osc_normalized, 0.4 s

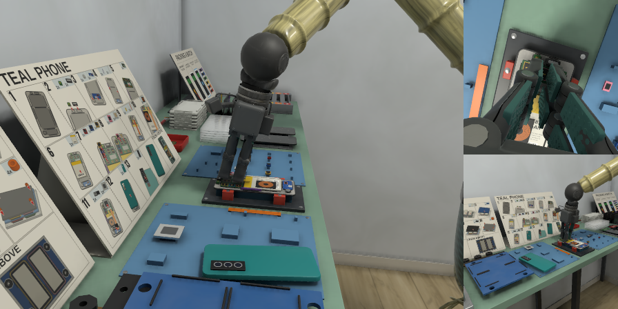R 625 222 51, 19 8 -98, 35 -94 0, 8. Camera 309 859 338, 42 -84 -34, -89 -46 4

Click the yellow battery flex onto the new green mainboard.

[-0.001, 0.001, -0.050, 0.000, 0.000, 0.000, 1.00]
